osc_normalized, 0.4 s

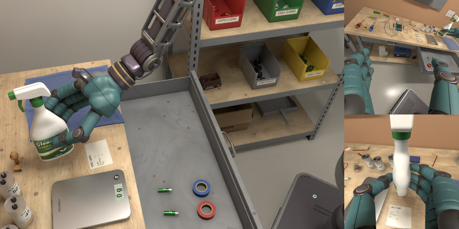R 543 -947 308, 76 -43 -48, -52 -85 -6, 50, tips 0 -40 232, 37 37 235, 0 38 235, -37 37 235. L 593 42 434, 48 -73 -49, -72 -65 26, 202, tips 0 120 232, 37 -117 234, 0 -117 234, -37 -117 234. Camera 951 -323 1142, -58 -33 -75, -51 86 2

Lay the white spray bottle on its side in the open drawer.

[-0.252, 0.177, 0.108, 0.390, -0.129, -0.161, 0.65, 0.000, 0.000, 0.000, 0.000, 0.000, 0.000, 0.000, 0.000, 0.000, 0.000, 0.000, 0.000, 0.000, 0.001, 0.000, 0.000, 0.000, 0.000, -1.00, 0.000, 0.000, 0.000, 0.000, 0.000, 0.000, 0.000, 0.000, 0.000, 0.000, 0.000, 0.000]
